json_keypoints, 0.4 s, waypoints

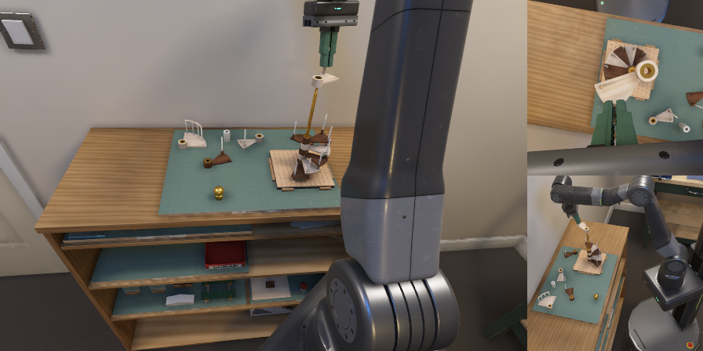R 431 -361 1161, -20 9 -98, 42 91 0, 3. Base. Camera 75 242 1409, 48 -57 -67, -72 -69 7
{"arm": {"points": [454.9, -371.4, 1277.8, 426.0, -370.9, 1160.8, 435.3, -350.3, 1160.7]}, "base": [0.0, 0.0, 0.000]}

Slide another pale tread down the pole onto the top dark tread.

{"arm": {"points": [453.8, -372.8, 1192.3, 425.9, -370.5, 1075.2, 434.2, -352.3, 1075.3]}, "base": [-0.2, 0.1, 0.000]}
